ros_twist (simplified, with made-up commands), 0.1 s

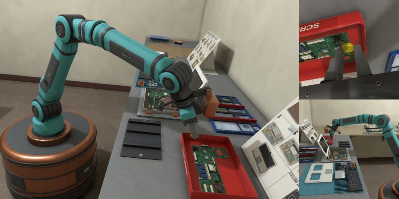R 805 560 49, 15 40 -91, -93 36 0, 20. Camera 1367 155 478, -84 33 -43, 32 94 9

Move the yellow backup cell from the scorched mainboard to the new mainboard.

twist: {linear: {x: -0.231, y: -0.027, z: 0.005}, angular: {x: 0.00, y: 0.00, z: 0.00}}
gripper: {position: 0.017}
